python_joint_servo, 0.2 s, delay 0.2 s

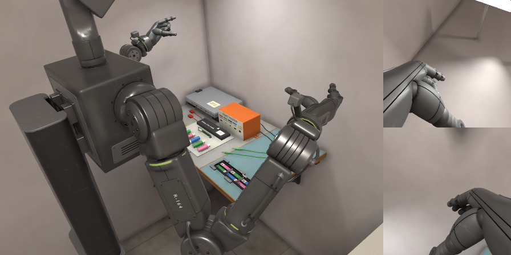R joints -5 20 55 137 82 -65 73, 395 -366 501, 61 78 13, 79 -60 -9, 81, tips 13 -10 103, 18 89 104, 3 90 105, -11 90 102, -24 88 86. L joints 10 19 21 140 34 -45 72, 486 273 563, 75 -65 8, -57 -71 -42, 61, tips 13 11 103, 13 -89 104, 5 -36 63, -9 -34 56, -18 -32 50. Torso joints 866. Base. Camera -168 -683 805, 49 70 -52, 77 -63 -12
right.servo_j([-0.083, 0.347, 0.963, 2.383, 1.429, -1.140, 1.270])
right.gripper.move(0.081)
right.move_thumb(0.013, -0.010, 0.103)
right.move_index(0.018, 0.089, 0.104)
right.move_middle(0.003, 0.090, 0.105)
right.move_ring(-0.011, 0.090, 0.102)
right.move_little(-0.024, 0.088, 0.086)
left.servo_j([0.179, 0.325, 0.364, 2.451, 0.586, -0.785, 1.250])
left.gripper.move(0.061)
left.move_thumb(0.013, 0.011, 0.103)
left.move_index(0.013, -0.089, 0.104)
left.move_middle(0.005, -0.036, 0.063)
left.move_ring(-0.009, -0.034, 0.056)
left.move_little(-0.018, -0.032, 0.050)
torso.move(0.866)
base.move(0.000, 0.000, 0.000)

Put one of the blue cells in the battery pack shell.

right.servo_j([-0.084, 0.346, 0.966, 2.385, 1.432, -1.141, 1.270])
left.servo_j([0.178, 0.325, 0.366, 2.456, 0.586, -0.788, 1.252])
left.move_thumb(0.013, 0.010, 0.103)
left.move_little(-0.018, -0.032, 0.051)
base.move(0.032, 0.008, -0.199)
